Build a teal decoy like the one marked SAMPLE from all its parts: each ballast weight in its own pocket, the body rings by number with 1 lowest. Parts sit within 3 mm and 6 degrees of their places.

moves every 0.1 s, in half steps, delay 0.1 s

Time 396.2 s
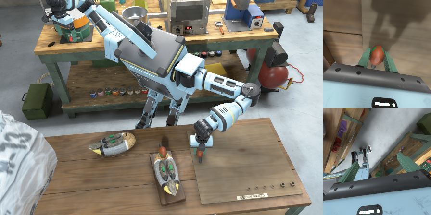C548 R366697564500600500418500557110e379679630 L544801439499600499600501497038e607734484

L496468501500494500500
L481466509500490500500
L466474515500486500500
L459482517500478500500
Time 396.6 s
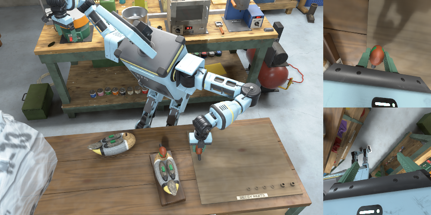C548 R366697564500600500418500557110e379679630 L541795441499600499600501503038e607734484

L457484518500470500500
L455486522500464500500
L448486523500464500500
L442486526502464500500
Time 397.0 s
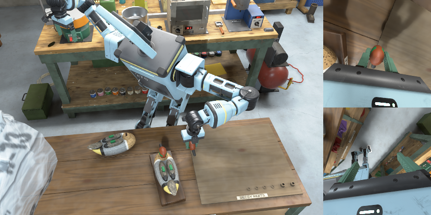C548 R366697564500600500418500557110e379679630 L530791446500600499596501529038e602735476

L440484528502464500500
L438484526500466500500
L438484526500464500500
L438486524500464500500
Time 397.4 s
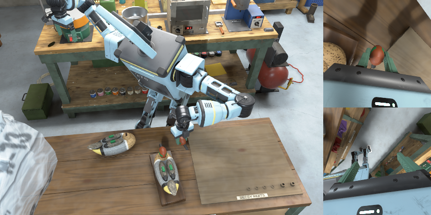C548 R366697564500600500418500557110e379679630 L518788451500600500586500551038e595736467

L438486524500464500500e443496448
L436484521500464500500
L435482517500464500500
L437484515500466500500
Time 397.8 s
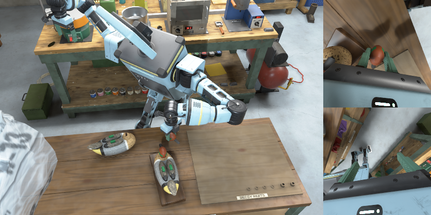C548 R366697564500600500418500557110e379680629 L504784456500600500569500572038e583736456

L435486515500464500500
L436486513500464502500
L434484511500464502500
L432484507500464502500
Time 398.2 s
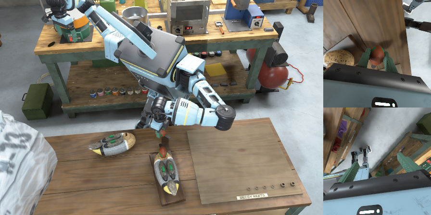C548 R366697564500600500418500557110e379680630 L488781460500600500544500590038e564734445

L433484505500464500500
L435484505500464500500e428482482
L435486503500466500500
L433486501500466502500
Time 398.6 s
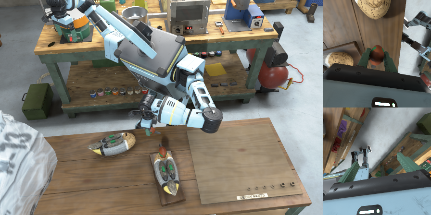C548 R366697564500600500418500557110e379679630 L473777461500600500518500598038e548731440

L434486499500464502500
L434484499500464502500
L436486499500464500500
L441488500500466500500
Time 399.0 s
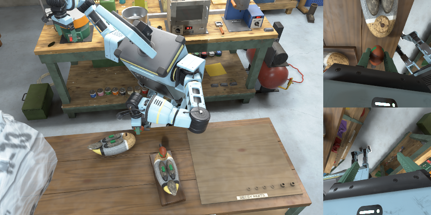C548 R366697564500600500418500557110e379679630 L461774461500600500494499600038e536730439

L448492499498466502500
L456496500498470502500
L460502500500474500500
L468510500500482500500e469496504
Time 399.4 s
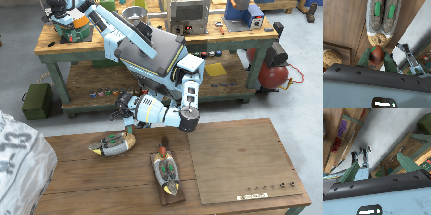C548 R366697564500600500418500557110e379679630 L450773461499600500470500595038e525728440

L478518499500490502500
L488512498500494502500
L496506499
hold
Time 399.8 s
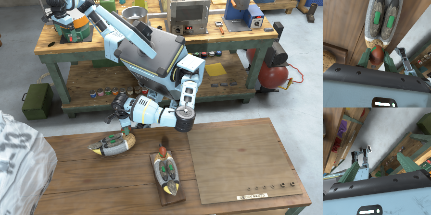C548 R366697564500600500418500557110e379679630 L445775461499600500463500593038e520729440

hold
hold
L500506500
L500514500
L500516500
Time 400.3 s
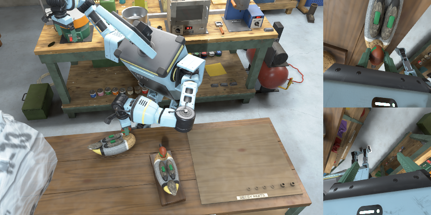C548 R366697564500600500418500557110e379679630 L445777461499600500463500593038e520729440

L500516498
L500522498
L500526500
L500516500
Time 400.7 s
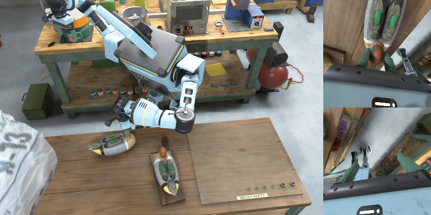C548 R366697564500600500418500557110e379679630 L445781460499600500463500593038e520731440

hold
hold
L500502500500500500514
L500502500500500500509
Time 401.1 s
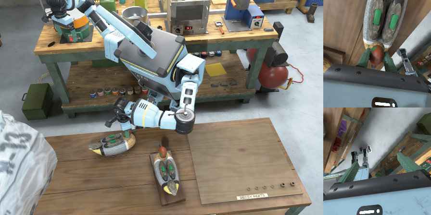C548 R366697564500600500418500557110e379679630 L445782460499600500463499593045e521732440

hold
hold
L500490500500500500511
L500474500
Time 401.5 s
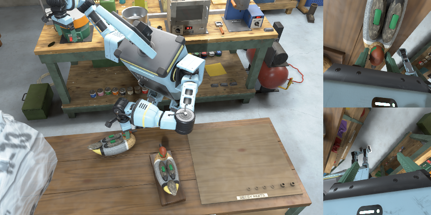C548 R366697564500600500418500557110e379679630 L445782460499600500463499593047e521733440

L500458500500500500521
L500442500
L507434511500500500521e499462504
L518430529e505456505
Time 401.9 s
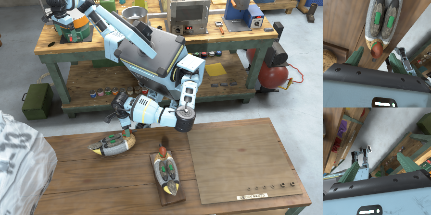C548 R366697564500600500418500557110e379679630 L445772461499600500463499593081e520729440

L535444551500500500513e518464502
L548468573
L555486582500500500506
L553492582
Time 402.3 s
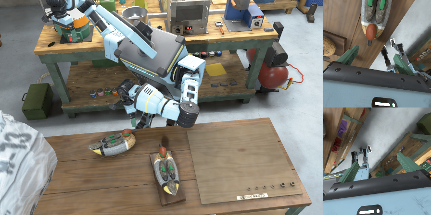C548 R366697564500600500418500557110e379679630 L456762476498600500463500593107e524720441

L545496569
L534498549
L518500529
L507500511
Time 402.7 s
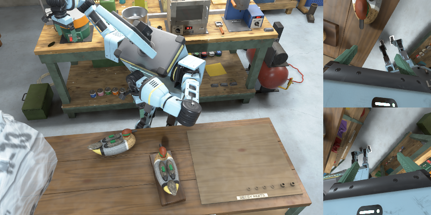C548 R366697564500600500418500557110e379679630 L463761487498600499463500593107e525719441

hold
hold
L500500500
hold
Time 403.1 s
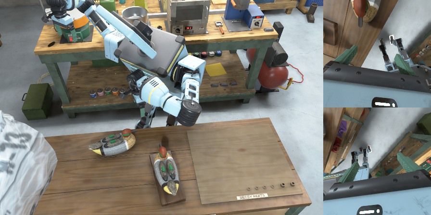C548 R366697564500600500418500557110e379679630 L463761487499600500463500593107e525719441

hold
hold
hold
hold
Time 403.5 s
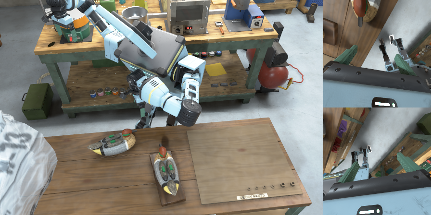C548 R366697564500600500418500557110e379679630 L463761487499600500463499593107e525719441

hold
hold
hold
hold
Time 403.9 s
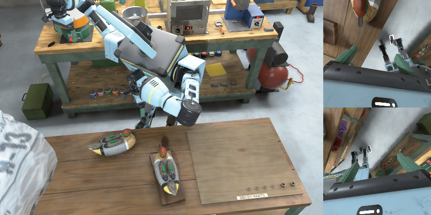C548 R366697564500600500418500557110e379679630 L463761487499600500463499593107e525719441

done
